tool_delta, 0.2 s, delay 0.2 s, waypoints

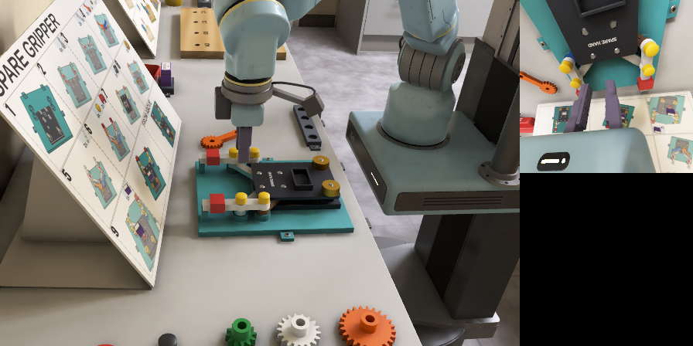R 4 406 665, 0 100 0, 12 0 -99, 22. Camera 1337, 4 55 83, 100 -7 0

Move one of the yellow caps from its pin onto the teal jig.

R524570503500500500500
